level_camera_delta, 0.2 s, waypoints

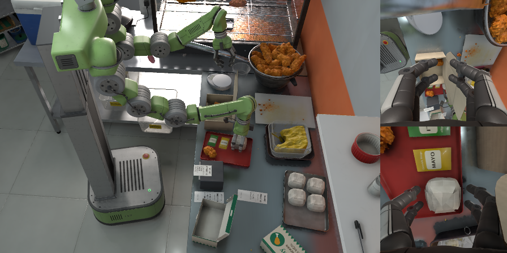R 234 1359 1039, -1 100 0, 33 0 95, 90, tips 18 -53 147, 18 53 147, -18 53 146, -18 -53 147. L 175 1153 1376, 22 96 -16, 97 -24 -10, 23, tips 18 19 146, 18 -19 147, -18 -19 146, -18 19 147. Base. Camera 1391, 0 77 64, 100 1 0

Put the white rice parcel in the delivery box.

R500502500500500500490t500509500i500495500m500494500r500505500 L500499500500500500501t500500500i500500499m500500500r500500499 B500499500
